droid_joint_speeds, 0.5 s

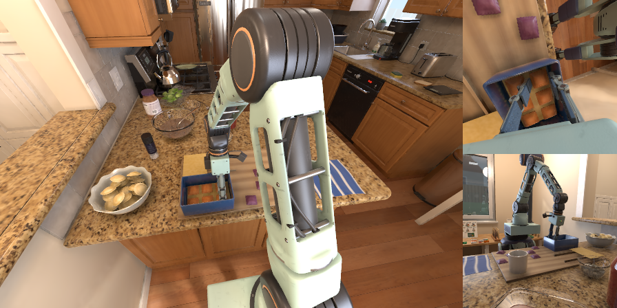R joints -10 26 3 114 3 54 101, 391 96 978, -25 1 -97, -97 0 25, 45. Torso joints 411. Base. Camera 2 122 1553, 72 -12 -68, -16 -99 0

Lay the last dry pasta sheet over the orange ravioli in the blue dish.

[0.00, -0.05, 0.00, -0.05, 0.00, 0.10, 0.00, 0.66, 0.000, 0.000, 0.000, 0.000]
